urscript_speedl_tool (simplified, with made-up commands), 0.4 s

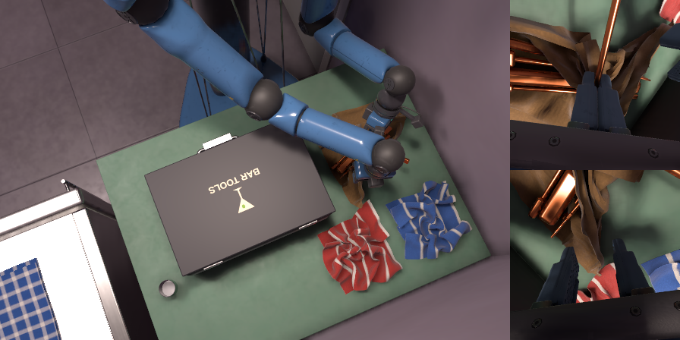R 301 1263 272, 0 100 0, 100 0 8, 40. L 323 1283 373, -15 87 -46, -57 -46 -68, 5. Base. Camera 1339, 0 97 22, 100 0 0

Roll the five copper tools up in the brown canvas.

right: speedl(in_tool([0.004, -0.005, 0.010, -0.11, 0.01, -0.16]), a=5)
right: rq_move(146)
left: speedl(in_tool([0.000, 0.000, 0.000, 0.00, 0.00, 0.00]), a=5)
left: rq_move(253)
set_base([0.000, 0.000, 0.000])
